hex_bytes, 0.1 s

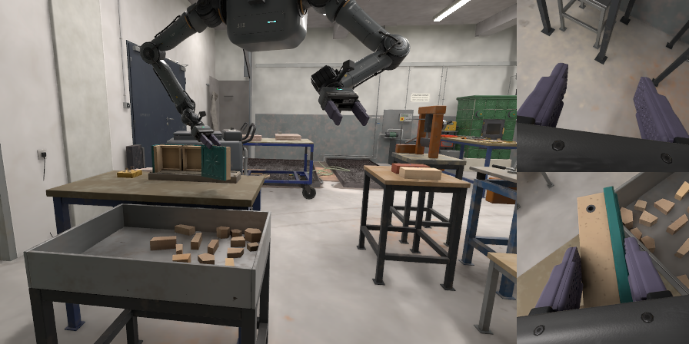R -211 131 1386, 64 59 -50, -61 0 -79, 44. L 246 -1 779, 19 57 -80, -97 0 -24, 68. Base. Camera 1141, 0 18 98, 100 -1 0

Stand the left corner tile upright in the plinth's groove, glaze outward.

800800800800800800A2E8008008008008008004627D58357AB
